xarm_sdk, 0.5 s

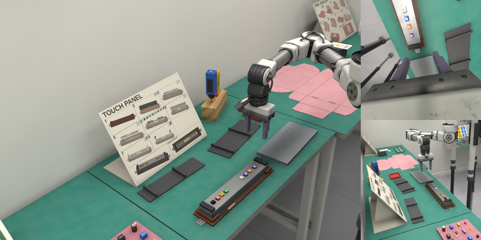R 536 159 161, 0 1 -100, 100 0 0, 61. Base. Camera -88 1146 919, 61 -60 -52, -73 -69 -6
arm.set_servo_cartesian([535.7, 158.6, 161.2, -180.0, -0.3, 89.9])
arm.set_gripper_position(474)
base.move(0.0, 0.0, 0.0)

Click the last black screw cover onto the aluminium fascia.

finish()
